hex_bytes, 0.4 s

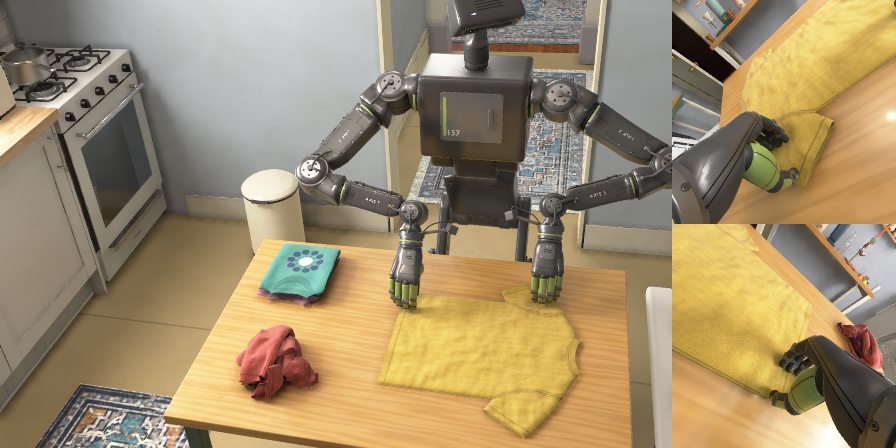R 82 1336 1583, 0 100 0, -28 0 -96, 37, tips 15 21 124, 21 74 125, 4 73 125, -12 74 122, -27 76 109. L 401 1336 1577, -1 100 1, 28 -1 96, 42, tips 15 -18 124, 21 -75 125, 4 -75 125, -12 -76 122, -27 -78 109. Base. Camera 1352, -5 56 82, 100 9 0

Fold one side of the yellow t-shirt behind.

7FC83D804800800800B607FD8457FE7FF7CB80D7FF7AD80780179F8007FE7A48007FF7C3801800800800AC27FF7B78007FE8567FA80085280180085B8017FC864800800800800
